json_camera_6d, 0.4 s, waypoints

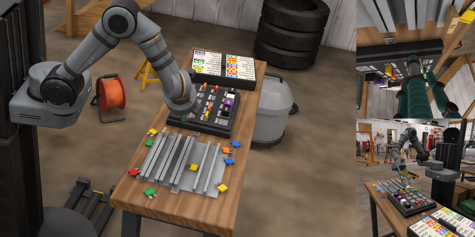R 27 -23 1575, 11 24 96, -92 40 0, 41. Base. Camera 927, 11 -83 -55
{"arm": {"position": [0.027, -0.023, 1.575], "rotation": [0.385, 0.884, -0.267, -0.917, 0.400, 0.000], "gripper": 0.041}, "base": [0.000, 0.000, 0.000]}

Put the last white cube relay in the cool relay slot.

{"arm": {"position": [0.031, -0.039, 1.579], "rotation": [0.864, 0.437, -0.251, -0.502, 0.791, -0.349], "gripper": 0.044}, "base": [0.000, 0.000, 0.000]}
